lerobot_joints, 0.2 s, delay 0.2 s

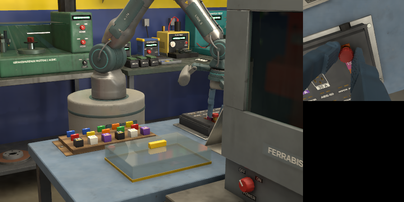R joints -32 31 110 -4 45 -111, 449 245 77, -6 -10 -99, -55 -82 11, 25. Torso joints 222. Base. Camera 1660 -702 499, -85 48 -24, 49 87 0
{"j1.pos": -31.9, "j2.pos": 30.8, "j3.pos": 110.4, "j4.pos": -4.1, "j5.pos": 44.6, "j6.pos": -111.1, "grip.pos": 27, "t1.pos": 222.3, "forward.pos": 0.0, "left.pos": 0.0, "turn_left.pos": 0.0}

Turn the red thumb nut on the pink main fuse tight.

{"j1.pos": -30.6, "j2.pos": 30.9, "j3.pos": 110.2, "j4.pos": 3.9, "j5.pos": 44.8, "j6.pos": -65.5, "grip.pos": 21, "t1.pos": 222.3, "forward.pos": 0.0, "left.pos": -0.2, "turn_left.pos": 0.0}
